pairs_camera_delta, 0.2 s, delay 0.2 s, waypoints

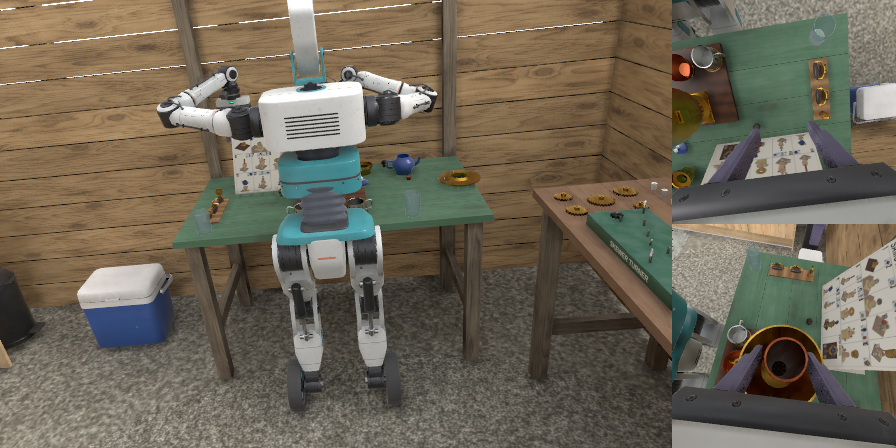R -58 -363 2041, -42 81 41, 0 -45 89, 76. L -396 -354 2090, 10 89 44, -100 9 4, 84. Base. Camera 1619, -10 -89 -45

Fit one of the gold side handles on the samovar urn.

R: position x=+18 y=-33 z=-17 rotation rx=+0.2 ry=+0.6 rz=-0.2 | L: position x=-16 y=+31 z=+12 rotation rx=-0.1 ry=+0.2 rz=-0.2 grip=-31 | base forward=+0 left=+0 turn_left=+0.0
